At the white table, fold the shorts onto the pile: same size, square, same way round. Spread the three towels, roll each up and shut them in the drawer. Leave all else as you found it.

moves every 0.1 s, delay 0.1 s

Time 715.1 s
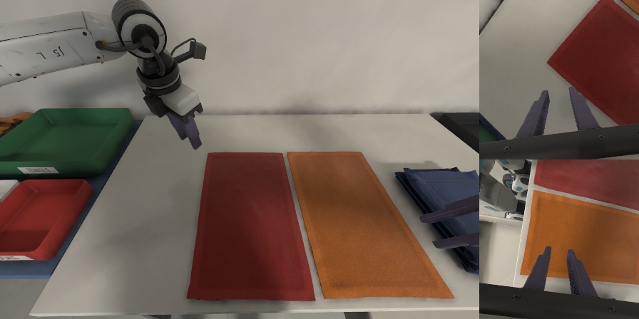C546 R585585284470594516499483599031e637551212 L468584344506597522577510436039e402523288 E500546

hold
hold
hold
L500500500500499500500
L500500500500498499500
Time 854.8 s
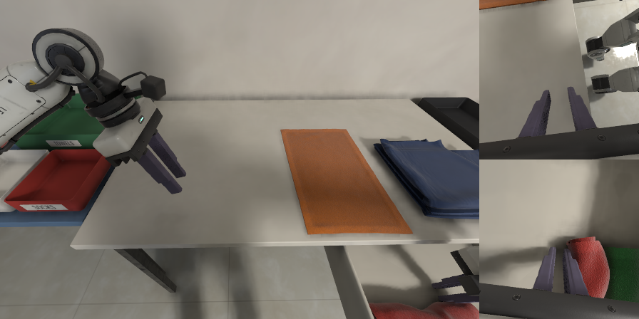C546 R629648272512599508502508400015e637539207 L467587312531595496501496400034e389554278 E500546

R500500495
hold
hold
hold
R500495504500501500506
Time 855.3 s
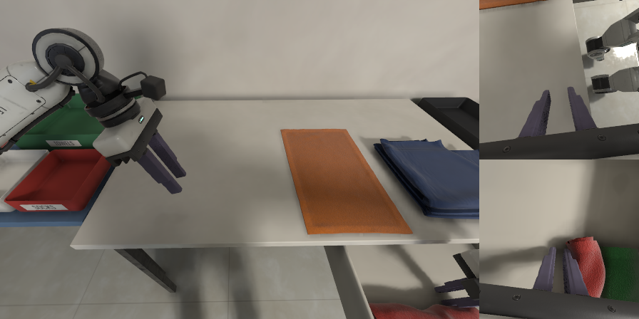C546 R629648270512599507502507400015e637539206 L467587312531595496501496400034e389554278 E500546

R500490508500501500512
R499483508499500500500
R497476504498500500508e498503493
R495472502498500500500
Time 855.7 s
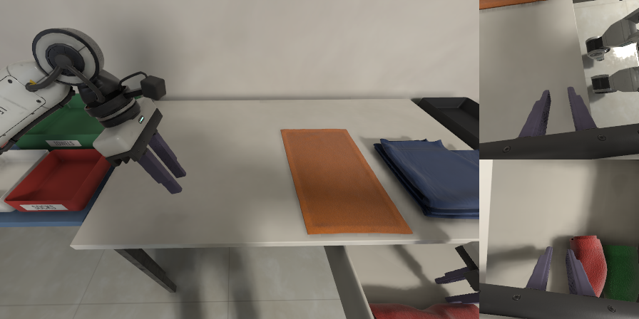C546 R628641273512599506501505400033e637539205 L467587312531595496501496400034e389554278 E500546

R494472501498500500504
R494473500498502500500
R493473500498504501503
R492473501498507501500
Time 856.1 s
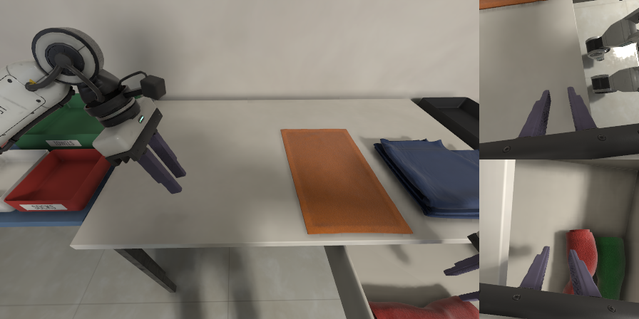C546 R625628273512599503498503400040e636539202 L467587312531595496501496400034e389554278 E500546

R491474500497509501503
R490475500497509501500
R490475500497509502503e501504506
R489475500497509502500e502503507
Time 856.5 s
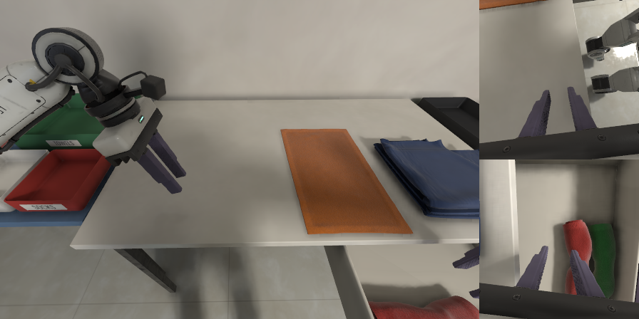C546 R622618273510599498486499401046e636539203 L467587312531595496501496400034e389554278 E500546

R489475500497509501503e502502510
R488475499497509501500
R487476499497509501500
R489481499498507501500
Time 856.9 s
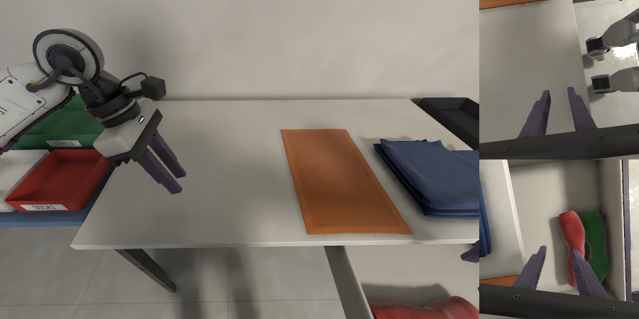C546 R617608273508599493473495404049e637540206 L467587312531595496501496400034e389554278 E500546

R492487500499505501500
R496493500499503501500
hold
hold
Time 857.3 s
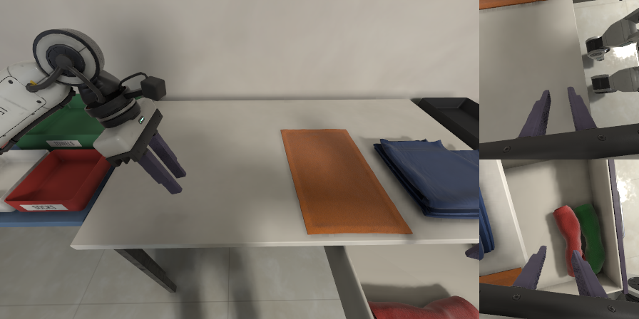C546 R614603273506599490467493406049e638540209 L467587312531595496501496400034e389554278 E500546

hold
R503501499500504499504
R506501498499509499508
R508500498499514499500
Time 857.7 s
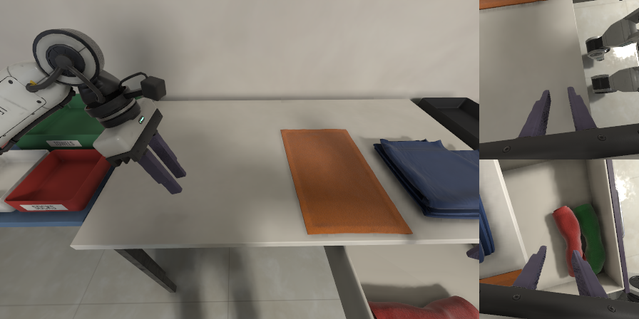C546 R615603272506599490463493407049e638540209 L467587312531595496501496400034e389554278 E500546

R509500498499516498513
R510501497499517497500
R511501497499517498505
R511501497499517498500
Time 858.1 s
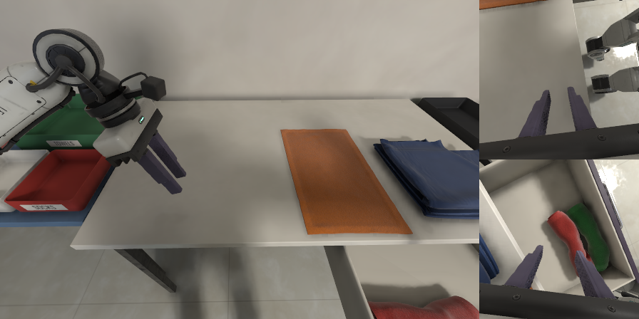C546 R619603271506599487441493419067e638540209 L467587312531595496501496400034e389554278 E500546

R510501497499517497505
R510501497500517497500e499502497
R510501497500517498504e499504497
R510502497499517498500
